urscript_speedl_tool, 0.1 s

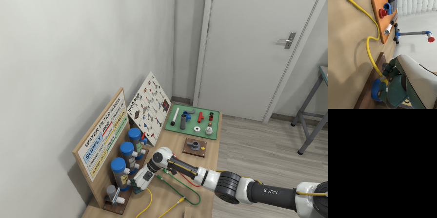R -149 950 496, -63 75 20, -29 0 -96, 2, tips 15 34 105, 18 58 108, 7 45 63, -10 43 56, -22 42 51. Base. Camera 1001, 0 67 74, 100 1 0

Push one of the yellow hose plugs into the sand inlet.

speedl(in_tool([-0.015, 0.000, 0.013, 0.00, 0.00, 0.00]), a=5)
rq_move(255)
set_thumb([0.000, 0.000, 0.000])
set_index([0.000, 0.000, 0.000])
set_middle([0.000, 0.000, 0.000])
set_ring([0.000, 0.000, 0.000])
set_little([0.000, 0.000, 0.000])
set_base([0.000, 0.000, 0.00])
